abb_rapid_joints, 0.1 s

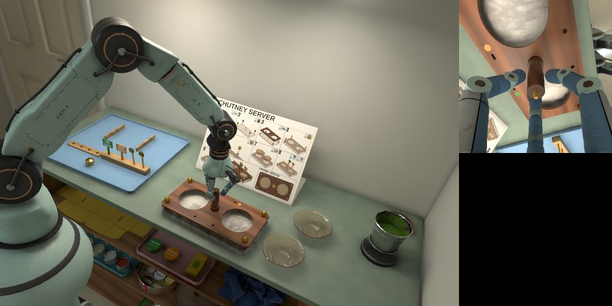R joints 37 34 101 5 41 -168, 401 -308 117, -1 1 -100, -60 80 1, 30, tips 0 -23 147, 20 12 147, -20 12 146. Torso joints 308. Base. Camera -315 -695 831, 74 36 -56, 48 -87 7
MoveAbsJ [37.0,34.3,100.5,4.9,41.4,-167.7], vmax, fine, tool0;
g_MoveTo 30.4;
Set_thumb [0.0,-23.2,146.5];
Set_index [20.2,11.8,146.8];
Set_middle [-19.8,11.6,146.5];
Set_torso [308.0];
Set_base [0.0,0.0,0.0];

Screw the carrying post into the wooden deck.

MoveAbsJ [37.0,34.4,100.6,5.0,41.3,-166.7], vmax, fine, tool0;
g_MoveTo 20.5;
Set_thumb [0.0,-18.2,146.5];
Set_index [15.2,8.8,146.8];
Set_middle [-15.8,9.6,146.5];
Set_base [0.0,-0.2,0.0];
